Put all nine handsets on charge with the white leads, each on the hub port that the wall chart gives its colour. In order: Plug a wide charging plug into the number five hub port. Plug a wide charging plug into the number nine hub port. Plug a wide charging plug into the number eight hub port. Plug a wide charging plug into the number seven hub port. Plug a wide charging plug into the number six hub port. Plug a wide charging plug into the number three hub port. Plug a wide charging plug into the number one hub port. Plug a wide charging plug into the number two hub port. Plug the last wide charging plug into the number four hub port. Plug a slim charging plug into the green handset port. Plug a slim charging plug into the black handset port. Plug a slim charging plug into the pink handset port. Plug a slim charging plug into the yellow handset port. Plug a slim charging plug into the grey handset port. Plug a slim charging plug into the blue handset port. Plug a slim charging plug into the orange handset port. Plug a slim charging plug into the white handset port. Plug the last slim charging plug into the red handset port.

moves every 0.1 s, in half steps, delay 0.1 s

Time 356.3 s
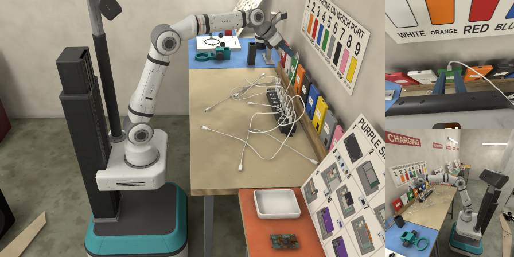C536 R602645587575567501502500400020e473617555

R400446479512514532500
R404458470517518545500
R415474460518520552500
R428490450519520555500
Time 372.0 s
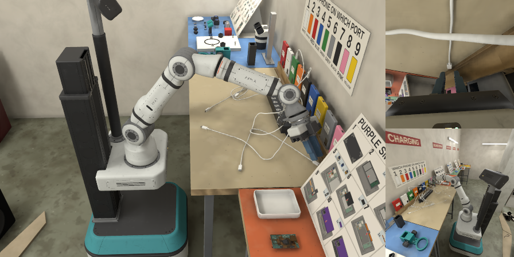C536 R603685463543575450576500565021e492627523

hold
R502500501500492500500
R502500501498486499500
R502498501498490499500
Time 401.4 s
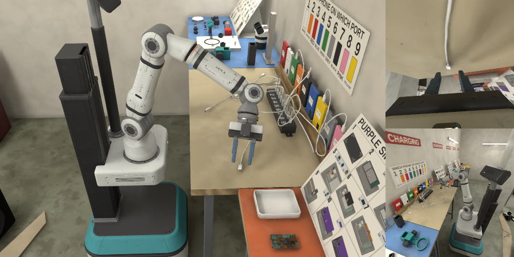C536 R539686458483570431597501477042e469608530

hold
R500500500500500500479
R500502500
R498506499501498498500
R497510501
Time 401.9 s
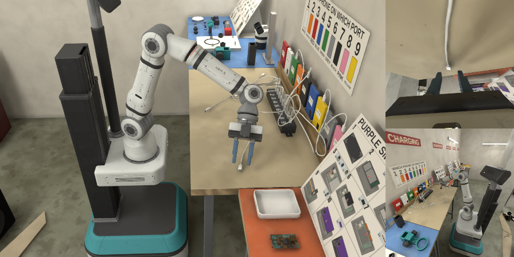C536 R539687457484570431597500477033e469609530

R497510501
R502512501
R500512500
R500512500
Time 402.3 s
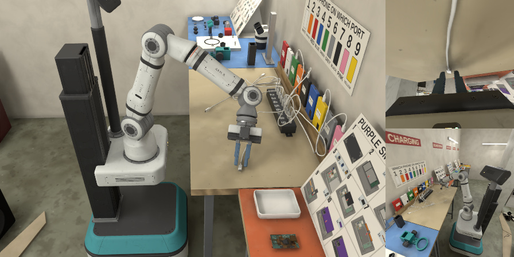C536 R538690457484571431598500478021e469609529

R500512500
R500512500
R500500500
hold
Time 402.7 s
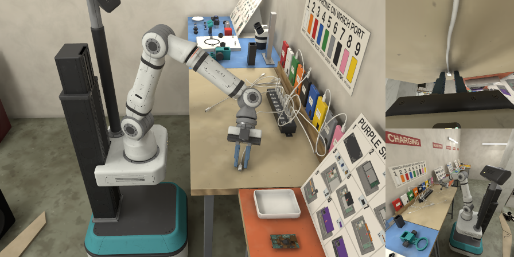C536 R538691457485570431597499478021e470609529

hold
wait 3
R500500500500500500479
hold
hold
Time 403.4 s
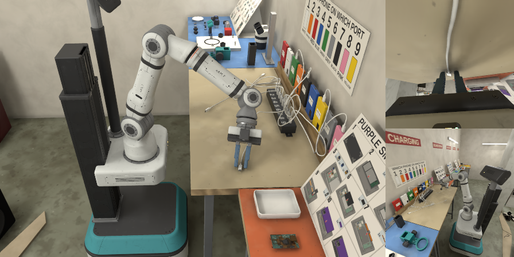C536 R538691457485571431597500478020e470609529

hold
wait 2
R498498499
R498486499
R500474500
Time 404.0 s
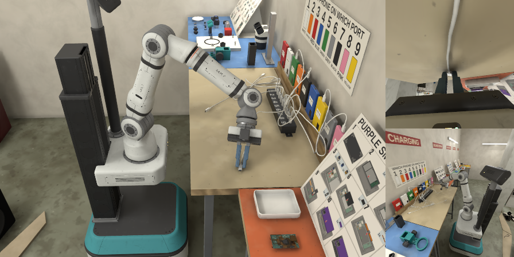C536 R538690457485571431597500478012e470609529

R500478500
hold
R500500500
hold
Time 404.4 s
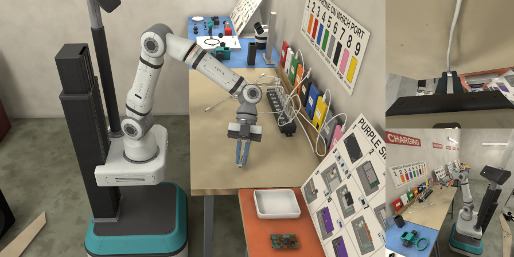C536 R538687457485571431597500478012e468608530

R501498503
R507482510
R513462519501500498500
R523436532508506492500
R532418541516514483500
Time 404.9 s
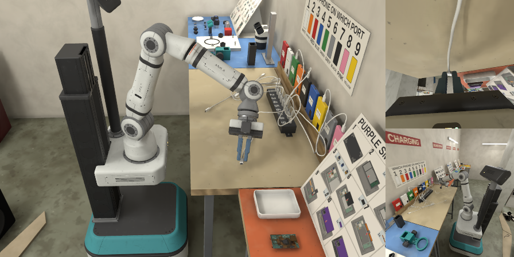C536 R540683460485571431598499478012e468608531

R539414541527520475500
R540422538532524468500
R542430529535526465500
R543436526536528463500
